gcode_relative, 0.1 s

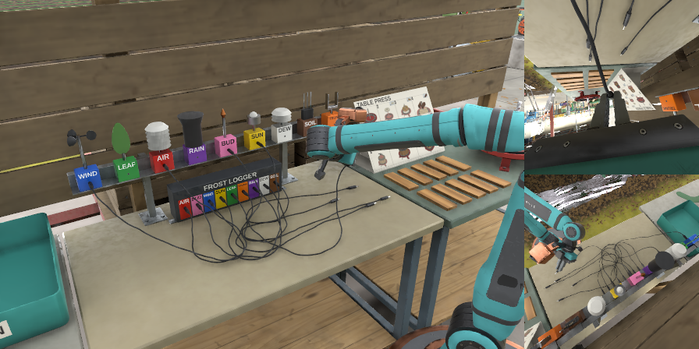R 558 32 195, 27 -77 -57, 94 33 0, 10. Camera -346 925 768, 76 -47 -44, -54 -84 -4

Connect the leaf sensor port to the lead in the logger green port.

G91 G1 X6.0 Y22.3 Z5.8 A0.0 B0.1 C2.1 S0.5
